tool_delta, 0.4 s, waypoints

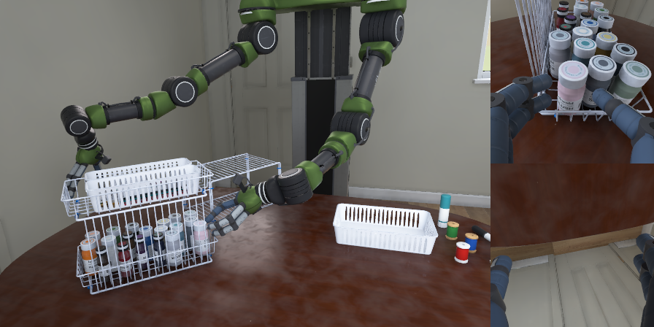R -539 377 1073, -21 97 -14, -31 -20 -93, 126, tips 0 -75 146, 12 74 147, -12 74 147. L -103 400 829, -86 42 -30, -33 0 94, 43, tips 0 30 146, 12 -29 147, -12 -29 147. Camera 1234, -1 28 96, 100 4 0

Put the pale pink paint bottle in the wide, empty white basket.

R500500500 L500500526501500500501t500501500i500500500m500500500
